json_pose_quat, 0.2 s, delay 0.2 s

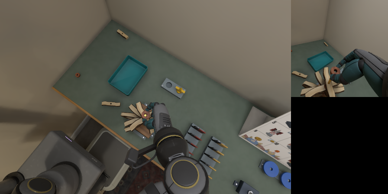R 452 -119 331, -14 39 -91, 94 34 0, 12, tips 13 21 105, 13 54 106, 5 37 58. Base. Camera 417 -138 729, 19 13 -97, 57 -82 0
{"arm": {"position": [0.452, -0.119, 0.331], "rotation": [0.176, -0.562, -0.799, -0.123], "gripper": 0.012, "thumb": [0.013, 0.021, 0.105], "index": [0.013, 0.054, 0.106], "middle": [0.005, 0.037, 0.058]}, "base": [0.000, 0.000, 0.000]}

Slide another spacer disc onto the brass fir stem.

{"arm": {"position": [0.452, -0.118, 0.323], "gripper": 0.000, "thumb": [0.013, 0.026, 0.104], "index": [0.014, 0.049, 0.105]}}
